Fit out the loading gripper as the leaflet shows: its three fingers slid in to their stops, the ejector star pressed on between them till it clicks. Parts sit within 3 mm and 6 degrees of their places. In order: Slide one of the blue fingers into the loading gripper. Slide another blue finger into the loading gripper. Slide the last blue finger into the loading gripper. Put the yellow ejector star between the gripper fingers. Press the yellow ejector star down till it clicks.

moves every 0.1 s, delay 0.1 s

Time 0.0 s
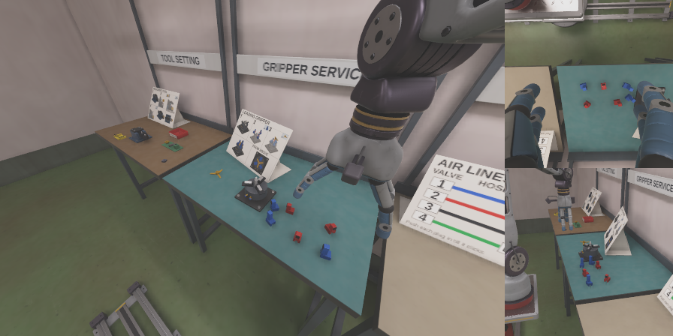C537 R542562304500600500419500559126t518426647i518574647m482574647r482426647e549471215

hold
B500503504
B500512515
B500525531
B501537545
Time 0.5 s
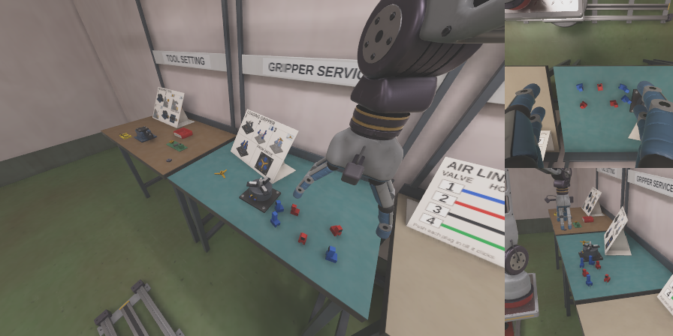C537 R542562304500600500419500559126t518426647i518574647m482574647r482426647e550471213

B503546556
B504553565
B507557570
B511557571
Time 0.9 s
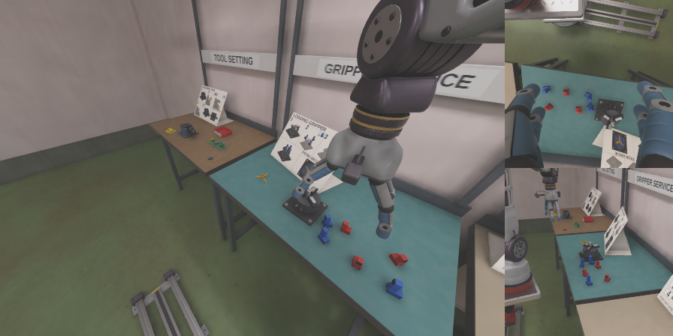C537 R542562304500600500419500559126t518426647i518574647m482574647r482426647e553471211

B513554569
B515549564
B515541555
B513532543
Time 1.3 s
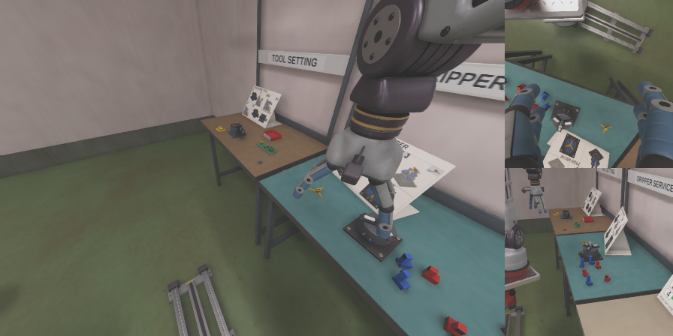C537 R542562304501600500419500559126t518426647i518574647m482574647r482426647e551471211

B510521530
B505510515
hold
hold
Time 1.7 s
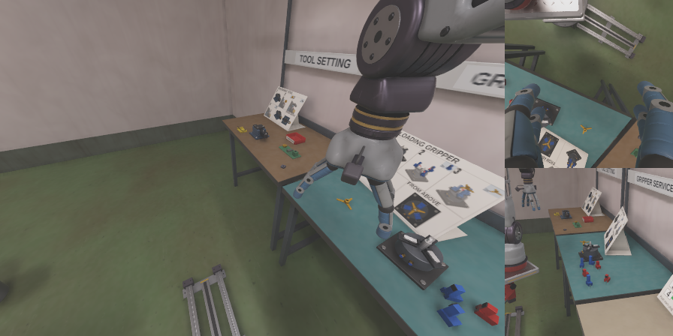C537 R542562304501600500419500559126t518426647i518574647m482574647r482426647e549471215

hold
hold
R508502499500502500500t500501500
R516504498500505500500t500504500i500496500m500496500r500504500
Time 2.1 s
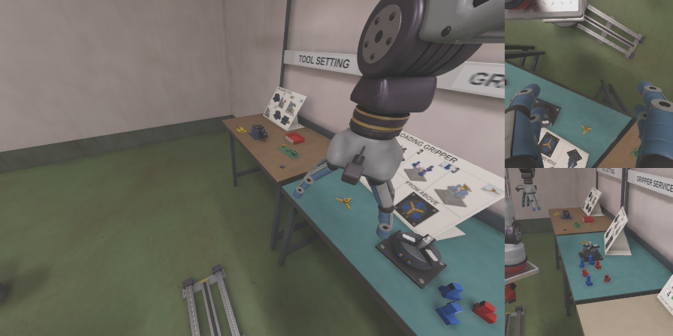C537 R544562304500600500420500560126t518426647i518574647m482574647r482426647e549471214

R526509498500508500500t500507500i500493500m500493500r500507500
R533515497500511500500t500509500i500490500m500490500r500510500
R541521496500514500500t500510500i500490500m500490500r500510500
R547525495500515500500t500508500i500490500m500490500r500510500
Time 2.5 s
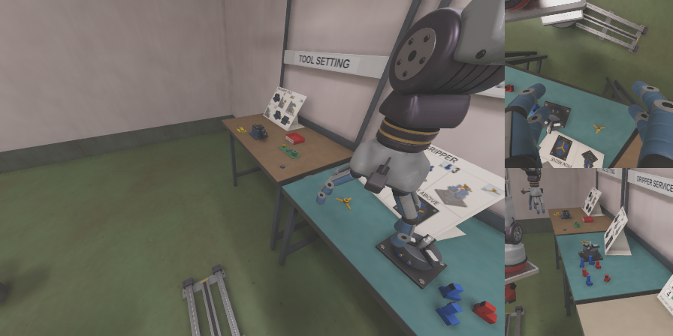C537 R555567303500600500429500570113t518435647i518564647m482564647r482436647e549471215

R552528494500516499500t500506500i500490500m500490500r500510500
R553529494500517499500t500505500i500489500m500489500r500511500
R553530495500517499500t500506500i500489500m500489500r500511500
R553531495500516499500t500507500i500489500m500489500r500511500
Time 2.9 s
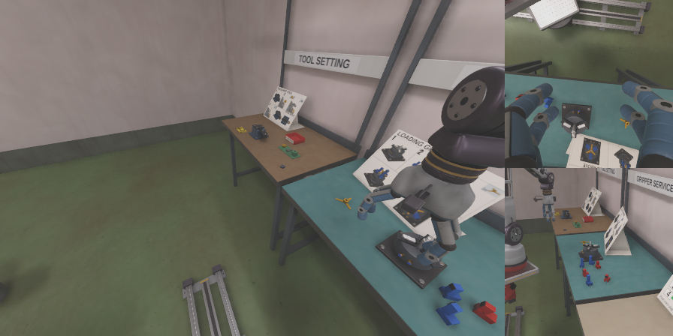C537 R577579300499600500448499586091t518444647i518551647m482551647r482449647e551471221

R552531494500516499500t500508500i500489500m500489500r500511500
R552531494500517499500t500508500i500489500m500489500r500511500
R552532495500517499500t500508500i500489500m500489500r500511500
R552532495500516499500t500508500i500489500m500489500r500511500
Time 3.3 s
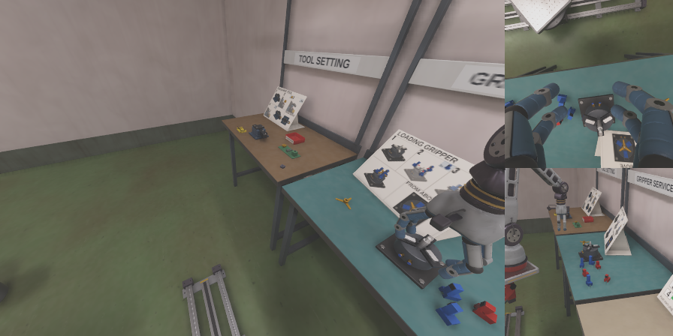C537 R600593298499600500471499596068t518454647i518538647m482538647r482462647e559473232

R552532495499516499500t500508500i500488500m500488500r500512500
R551533495499517499500t500509500i500489500m500489500r500511500
R551534495500517499500t500510500i500494500m500494500r500506500
R551534495500516498500t500511500i500496500m500496500r500504500
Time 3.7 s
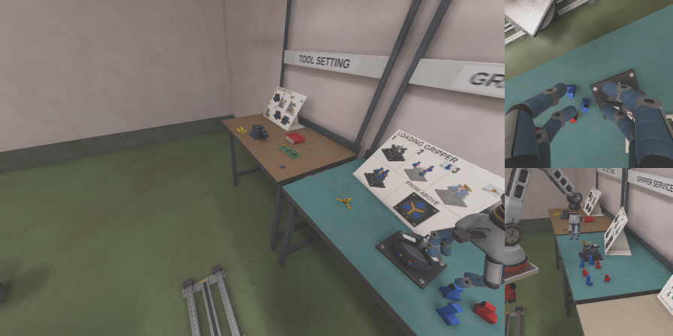C537 R622607295499600500496500600044t518465647i518525647m482525647r482475647e575479244

R549533496500515499500
R544532497500514499500t500509497i500486495m500486495r500514495
R537529497500512499500t500502500i500500499m500500499r500500499
R529524497500509499500t500502500i500500499m500500499r500500499
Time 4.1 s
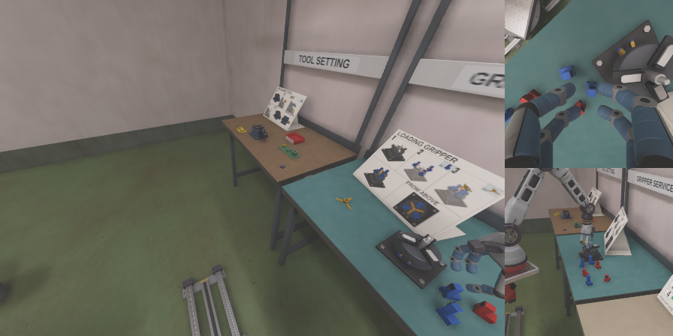C537 R642621293499600500518500598024t518477646i518517645m482517645r482483645e592488252

R520519498500506499500i500506502m500506502r500494502
R512514499500504499500
R506508500
hold
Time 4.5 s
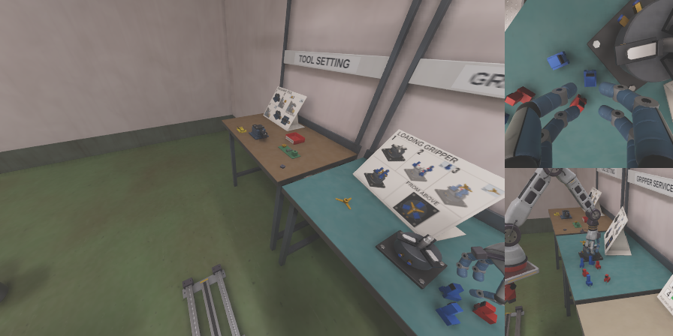C537 R650629292500600500526500596028t518477646i518521646m482521646r482479646e601494255

Ri500501500m500501500r500499500
hold
R500501500
R500506500
R500512501500499500500
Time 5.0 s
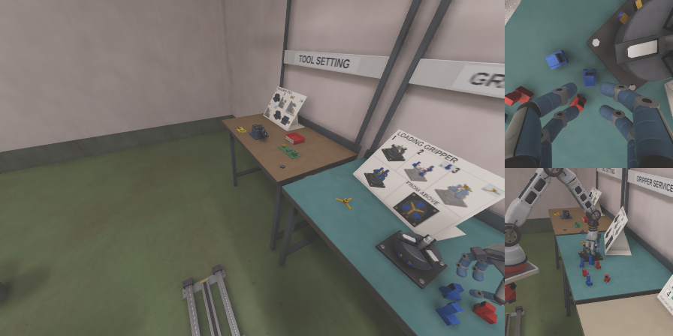C537 R651630292500600500526500596029t518477646i518522646m482522646r482478646e603495256

R500519502
R501523501500499500500
R500523500
R500520500t500501500i500499500m500499500r500501500
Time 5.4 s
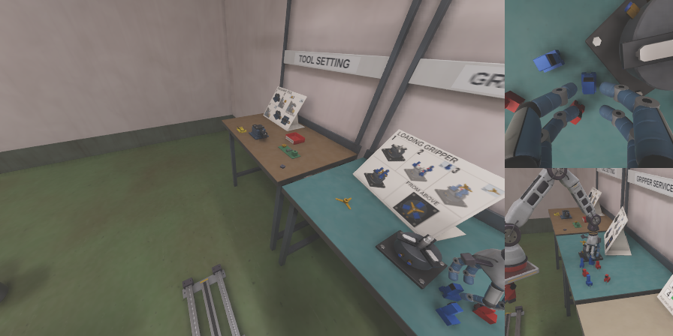C537 R651638293500600500525500597029t518477646i518523646m482523646r482478646e606499258

R500517500t500505500i500495500m500495500r500505500
R500513500t500508500i500492500m500492500r500508500
R500506500t500510500i500490500m500490500r500510500
R500502500t500506498i500491497m500491497r500509497
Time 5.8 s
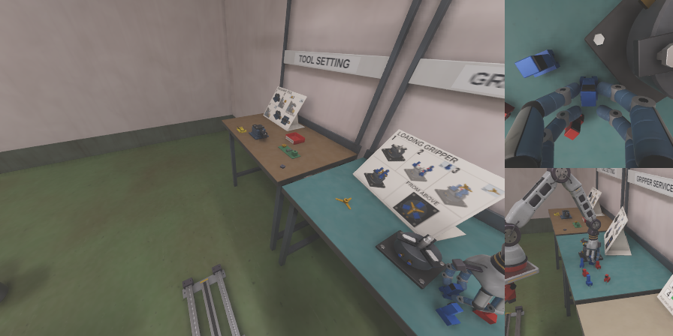C537 R651644293500600500525500597017t518483646i518517647m482517647r482483647e609503261

Rt500499500i500499500m500499500r500501500
Rt500499500i500501500m500499501r500501501
Rt500507498i500491497m500493498r500507498
Rt500517493i500476489m500478489r500522489
Rt500525487i500464479m500468480r500532480
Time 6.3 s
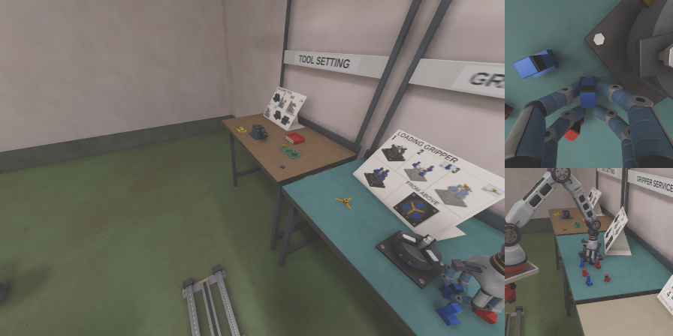C537 R651645293500600500525500597013t518485646i518515646m482511646r482489646e610504261

Rt500524487i500464478
Ri500462477
R500500499t500522489i500462477
hold
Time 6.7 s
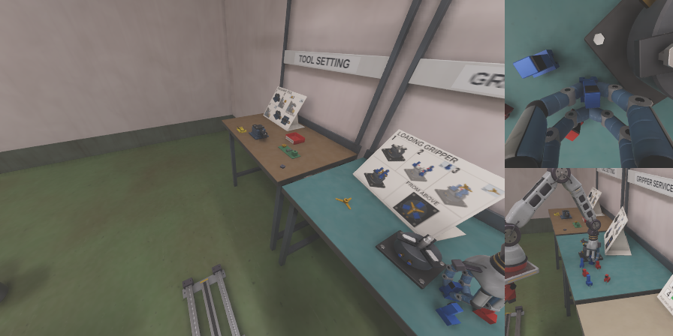C537 R651645293500600500525500597010t518489645i518515647m482505643r482495643e610503261

hold
hold
R500492500
R500482501t500521490i500463478m500475485r500525485
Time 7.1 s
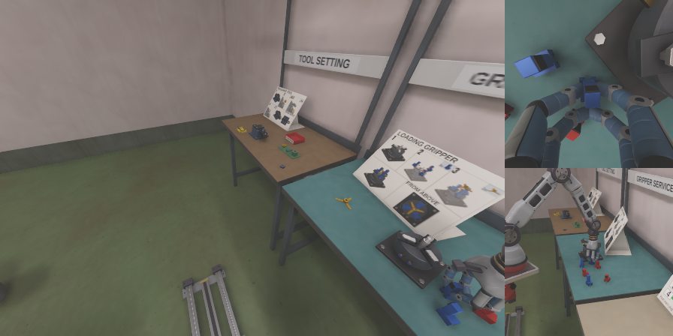C537 R651644292500600500525500597010t518489645i518515647m482505643r482495643e610503261

R501472503500498500500
R502464508500496500500t500521489i500462477m500474484r500526484
R504458517500491500500t500522488i500461475m500473483r500527483
R506456528500486500500
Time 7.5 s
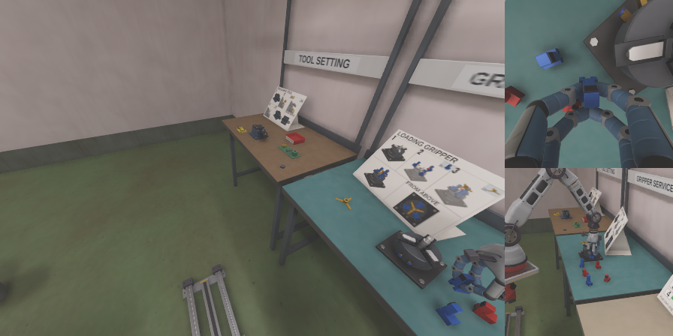C537 R651631295500600500520500598009t518488646i518514647m482505643r482495643e604498258

R509461540500480500500
R510468548500475501500
R511480552500473501500
R511491552500473500500
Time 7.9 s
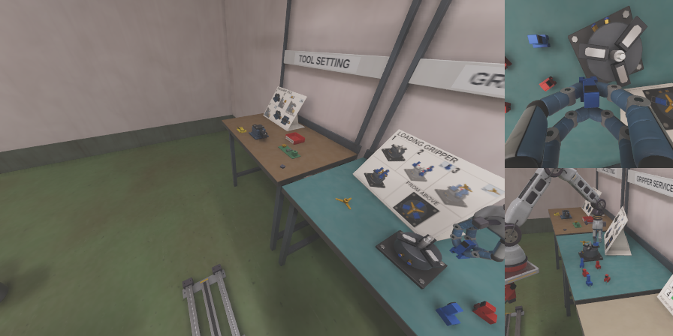C537 R655615313500600500488500599009t518488646i518514646m482505643r482495643e600496261

R509505544500477500500
R506514533501483500500
R504515518501491500500
R502513508501496500500
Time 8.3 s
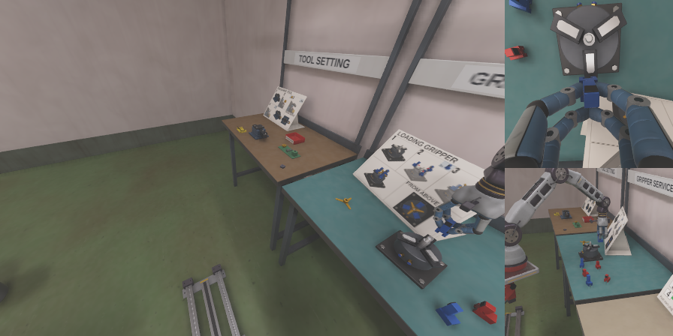C537 R659618330499600500459500591009t518488646i518514646m482505643r482495643e603505271

R501509502
R500505501
R500502500500500499500
hold
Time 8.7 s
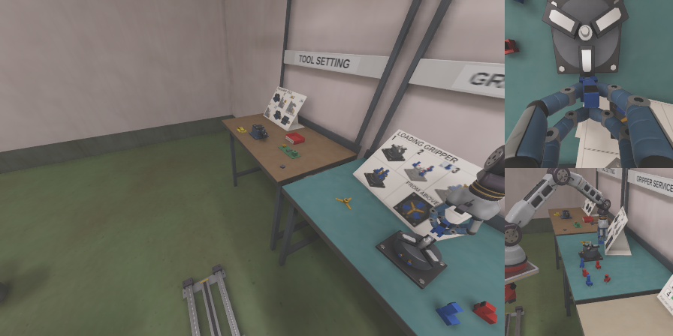C537 R659621331500600500457500590009t518488646i518514646m482505643r482495643e604508274

hold
R500502499501500501500
R501505499503500502500
R501507498503500502500
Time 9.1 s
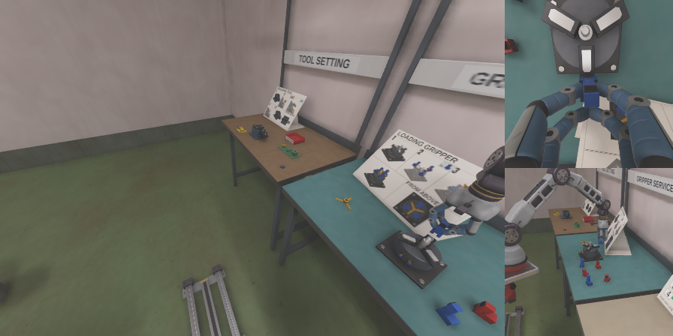C537 R659622331499600502457498590009t518488646i518514646m482505643r482495643e605508273

R500507498503500501500
R500507498503500501500
R500505498503500501500
R497503497
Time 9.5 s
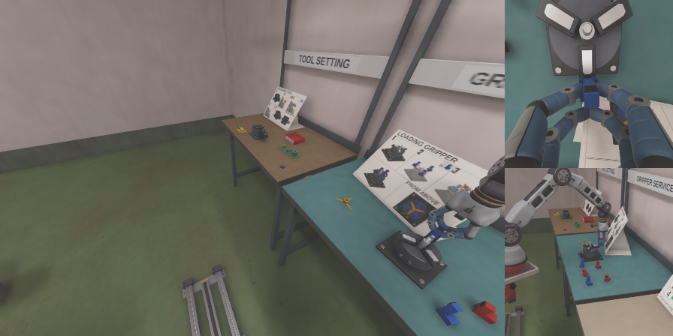C537 R659625330497600506457494590009t518488646i518514646m482505643r482495643e606509272

R494501497
R493501497
R493501496
hold
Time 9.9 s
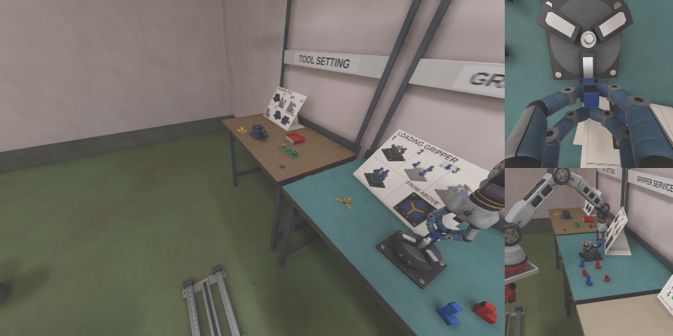C537 R657625329497600507457492590009t518488646i518514646m482505643r482495643e605507271

R498501499
hold
hold
R495501497
R490500494
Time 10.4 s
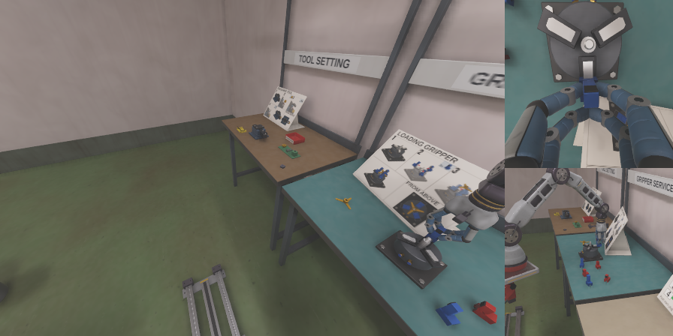C537 R656625329497600507457492590009t518488646i518513646m482505643r482495643e605507271

R488500493
R489501494
R492501496
R494500497
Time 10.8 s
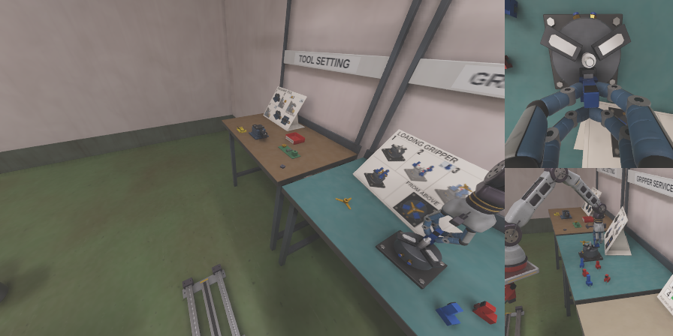C537 R651625326497600507457492590009t518488646i518514646m482505643r482495643e602503270

hold
R498501498
hold
hold
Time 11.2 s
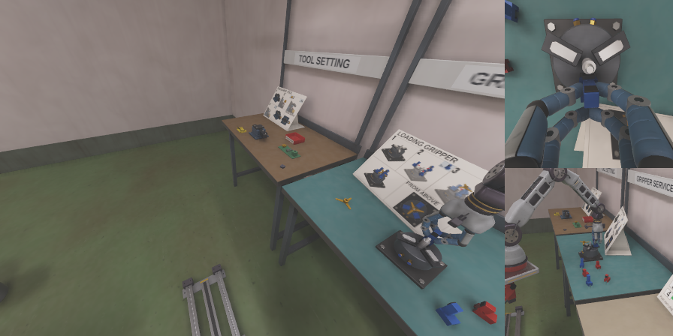C537 R650625326497600507457492590009t518488646i518514646m482505643r482495643e601503269

R500501499t500512495i500479490m500485492r500515492
Rt501500500i500499500m500499500r500501500
R500501500t500499500i500501500m500501500r500499500
R500501500
Rt500499499i500499499m500500499r500500499
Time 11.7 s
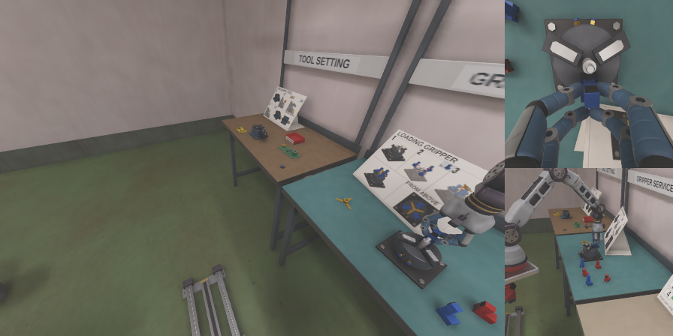C537 R651625326497600507457493590013t518487646i518516647m482507644r482493644e602503270

Rt500499500i500500499
Rt500495500i500503499m500504500r500496500
Rt500490501i500508500m500512502r500488502
Rm500513503r500487503
Rt500496500i500504500m500510502r500490502
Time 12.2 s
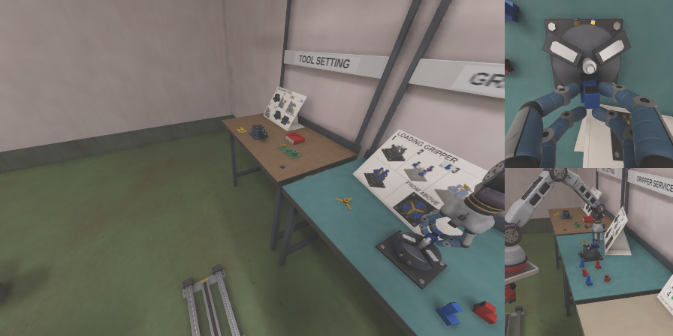C537 R651625326497600507457493590029t518478646i518522646m482516645r482484645e602503270

R500499500m500506501r500494501
R500492500t500497500i500503500m500507500r500493500
R500484500t500496500i500504500m500507500r500493500
R500474499500501500500
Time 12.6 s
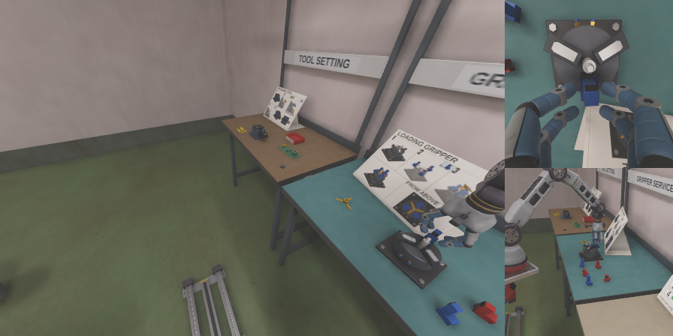C537 R650622326497600507457493590035t518474646i518526646m482525646r482475646e601502269

R499468497500504500500
R496473486499516501500
R492483474498529502500
R490493468497536502500
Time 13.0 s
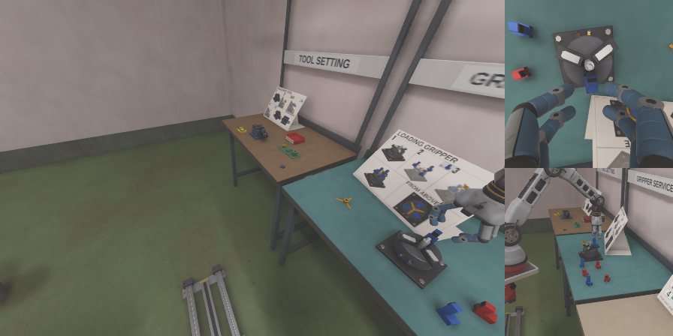C537 R648611320497600506479493598038t518473646i518527646m482528646r482472646e596494262

R490498466497538501500
R490503466498538501500
R489504465498538501500
R489507466498539502500
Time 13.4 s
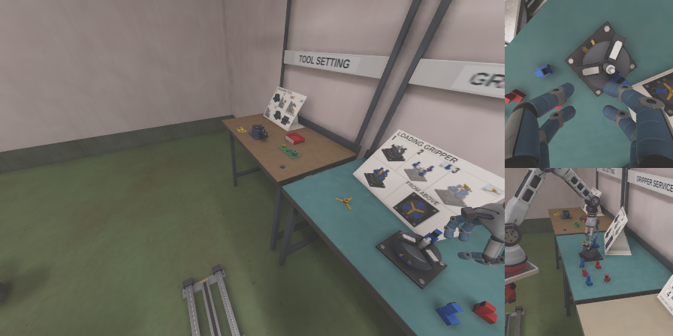C537 R644612305499600504536496593038t518473646i518527646m482528646r482472646e592488254

R489508466498539501500
R490510466498539501500
R489512466498538501500
R490515467498537500500
